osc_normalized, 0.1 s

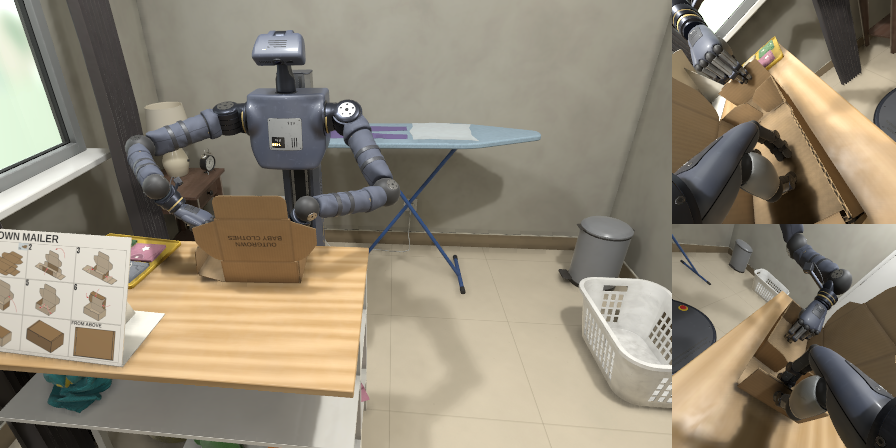R 511 -180 89, 0 3 -100, -5 100 3, 0, tips 15 36 124, 23 50 125, 6 50 125, -10 40 59, -21 40 53. L 503 42 17, 1 0 -100, -5 100 0, 22, tips 15 -29 124, 23 -64 125, 6 -67 125, -10 -41 65, -21 -39 59. Base. Camera 1597 385 745, -87 -13 -47, -12 99 -3

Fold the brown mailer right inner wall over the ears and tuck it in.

[-0.003, 0.052, 0.034, -0.088, -0.004, -0.001, 1.00, 0.000, 0.000, 0.000, 0.000, 0.000, 0.000, 0.000, 0.000, 0.000, 0.000, 0.000, 0.000, 0.000, 0.000, 0.000, 0.000, 0.000, 0.000, 0.000, 0.000, 0.000, 0.47, 0.000, 0.000, 0.000, 0.000, 0.000, 0.000, 0.000, 0.000, 0.000, 0.000, 0.000, 0.000, 0.000, 0.000, 0.000, 0.000, 0.000, 0.000]
